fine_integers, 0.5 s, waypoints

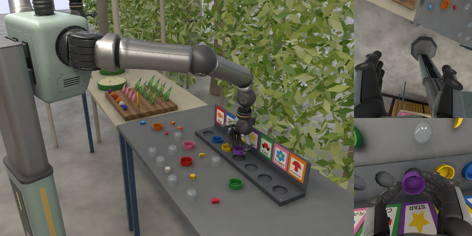R 600 -443 72, 0 5 -100, 30 95 5, 46, tips 0 -31 144, 23 25 146, 0 32 147, -23 25 146. L 299 262 460, -1 -1 -100, 1 -100 1, 126, tips 0 76 145, 23 -74 147, 0 -74 147, -23 -74 147. Base. Camera -397 -1148 780, 61 67 -43, 73 -68 -2
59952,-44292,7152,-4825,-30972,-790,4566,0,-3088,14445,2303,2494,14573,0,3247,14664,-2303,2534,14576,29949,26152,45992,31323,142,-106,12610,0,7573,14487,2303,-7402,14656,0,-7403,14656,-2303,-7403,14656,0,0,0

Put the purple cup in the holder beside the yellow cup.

59999,-43992,4412,-4797,-31021,-750,3198,0,-2738,14395,2303,2500,14553,0,2697,14614,-2303,2534,14555,29980,26262,45982,31419,19,-55,12610,0,7573,14487,2303,-7403,14656,0,-7403,14656,-2303,-7403,14656,-11,22,-1
